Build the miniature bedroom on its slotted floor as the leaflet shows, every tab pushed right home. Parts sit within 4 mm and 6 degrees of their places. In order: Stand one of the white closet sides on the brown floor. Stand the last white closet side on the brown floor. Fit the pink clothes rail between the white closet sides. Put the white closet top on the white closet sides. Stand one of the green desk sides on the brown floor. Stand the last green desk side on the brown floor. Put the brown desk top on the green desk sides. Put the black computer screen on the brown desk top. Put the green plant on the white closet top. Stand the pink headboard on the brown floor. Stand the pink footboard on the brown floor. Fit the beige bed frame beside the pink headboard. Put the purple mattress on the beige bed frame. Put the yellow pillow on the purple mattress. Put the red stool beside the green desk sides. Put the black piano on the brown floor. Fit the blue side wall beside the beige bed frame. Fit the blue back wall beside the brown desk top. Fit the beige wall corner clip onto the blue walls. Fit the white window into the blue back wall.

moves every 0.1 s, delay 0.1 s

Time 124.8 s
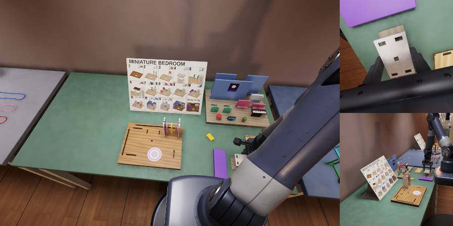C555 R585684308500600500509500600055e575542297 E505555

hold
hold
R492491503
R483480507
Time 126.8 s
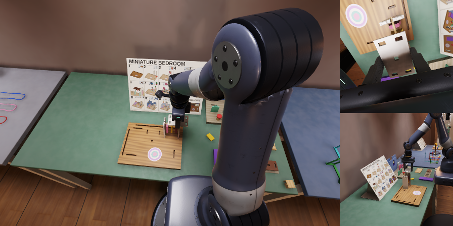C555 R504656345500600499510501600055e524534294 E505555

R493508503
hold
R501500500
hold
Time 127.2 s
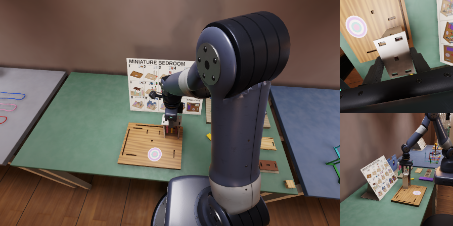C555 R500659347500600500510500600055e522535296 E505555

hold
hold
hold
R502500499
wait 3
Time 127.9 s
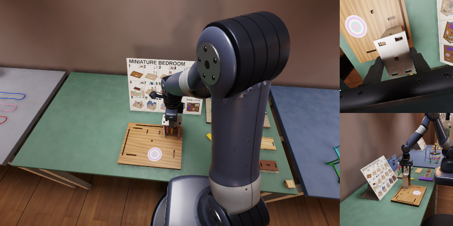C555 R501659347500600500510501600055e522535296 E505555

R500502499
R500505499
R501506499
R501505500
R501505500
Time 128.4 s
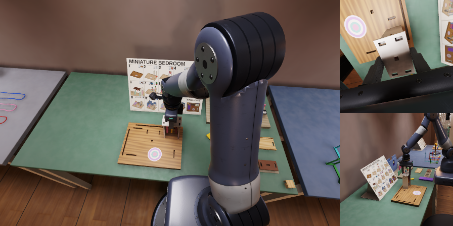C555 R501661346500600499510501600055e522536298 E505555

R501504500
R501502499
hold
hold
